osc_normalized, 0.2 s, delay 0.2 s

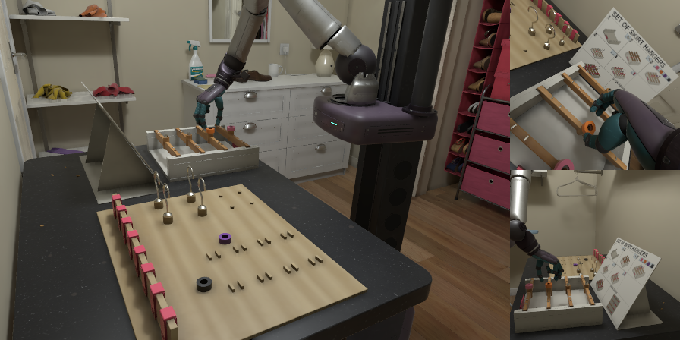R 435 -292 875, 0 1 -100, 92 38 0, 42, tips 15 18 124, 24 75 125, 6 75 125, -10 40 64, -22 39 59. Base. Camera 649 987 1223, -27 -89 -37, -96 28 3

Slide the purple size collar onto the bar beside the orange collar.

[0.041, 0.338, 0.014, -0.001, 0.000, 0.111, 0.13, 0.000, 0.000, 0.000, 0.000, 0.000, 0.000, 0.000, 0.000, 0.000, 0.000, 0.000, 0.000, 0.000, 0.000, 0.000, 0.000, 0.000, 0.000]
